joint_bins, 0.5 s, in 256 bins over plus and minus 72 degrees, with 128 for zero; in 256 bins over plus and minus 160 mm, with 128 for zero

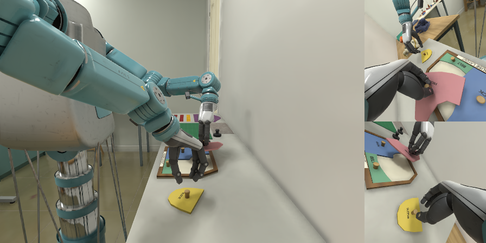R joints 55 73 -89 126 26 -42 56, 378 -269 65, -1 -1 -100, 93 37 -1, 24, tips 14 27 125, 21 66 125, 4 66 125. L joints 55 -3 -48 56 -115 82 119, 469 -53 85, -4 5 -100, 21 98 4, 8, tips 15 -34 124, 21 -57 125, 4 -57 125. Torso joints 390. Base. Camera 308 -752 319, 12 97 -22, 99 -13 -1

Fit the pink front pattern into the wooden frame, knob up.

128 128 128 128 128 128 128 66 128 128 128 128 128 128 128 128 128 138 117 104 114 149 131 107 0 128 128 128 128 128 128 128 128 128 129 128 128 128
